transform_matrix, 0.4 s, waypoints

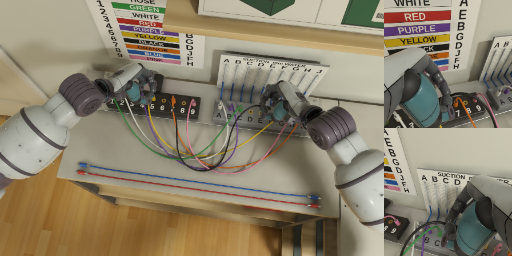R 907 -144 191, -1 54 -84, 100 3 0, 0, tips 24 48 134, 28 65 136, 9 56 78. L 899 188 189, -1 -54 -84, -100 -2 2, 0, tips 24 -48 134, 28 -65 136, 9 -56 78. Base. Camera 478 -9 1094, 34 6 -94, 16 -99 -1
right matrix: -0.027 1.000 -0.012 0.907 0.843 0.029 0.538 -0.144 0.538 0.004 -0.843 0.191; gripper: 0.000; thumb: 0.024 0.048 0.134; index: 0.028 0.065 0.136; middle: 0.009 0.056 0.078
left matrix: 0.031 -0.999 -0.005 0.899 -0.843 -0.024 -0.537 0.188 0.537 0.021 -0.843 0.189; gripper: 0.000; thumb: 0.024 -0.048 0.134; index: 0.028 -0.065 0.136; middle: 0.009 -0.056 0.078
base: 0.000 0.000 0.000

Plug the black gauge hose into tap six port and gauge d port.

right matrix: -0.009 1.000 -0.013 0.934 0.647 0.016 0.763 -0.111 0.763 -0.002 -0.647 0.167; thumb: 0.028 0.070 0.120; index: 0.033 0.045 0.121
left matrix: 0.018 -1.000 0.003 0.928 -0.654 -0.014 -0.756 0.158 0.756 0.012 -0.654 0.165; thumb: 0.028 -0.071 0.119; index: 0.033 -0.045 0.121; middle: 0.009 -0.057 0.077
